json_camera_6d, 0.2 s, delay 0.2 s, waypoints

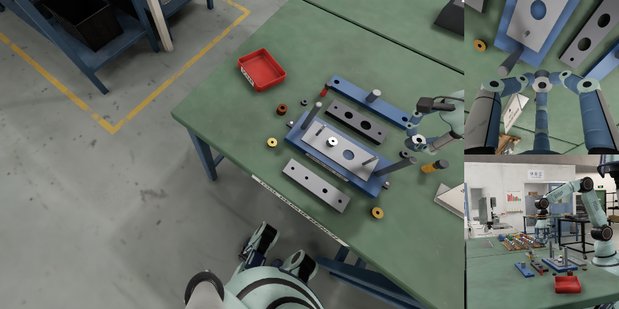R 421 -32 441, 1 37 93, 61 -74 28, 23, tips 0 -19 145, 17 10 145, -16 9 145. Base. Camera 534, 0 -36 -93
{"arm": {"position": [0.421, -0.032, 0.441], "rotation": [-0.791, -0.565, 0.233, 0.612, -0.739, 0.284], "gripper": 0.023, "thumb": [0.000, -0.019, 0.145], "index": [0.017, 0.010, 0.145], "middle": [-0.016, 0.009, 0.145]}, "base": [0.000, 0.000, 0.000]}

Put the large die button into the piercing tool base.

{"arm": {"position": [0.336, -0.023, 0.479], "rotation": [-0.790, -0.571, 0.221, 0.613, -0.736, 0.287], "gripper": 0.008, "thumb": [0.000, -0.009, 0.140], "index": [0.002, 0.001, 0.137], "middle": [-0.001, 0.001, 0.138]}, "base": [0.000, 0.000, 0.000]}
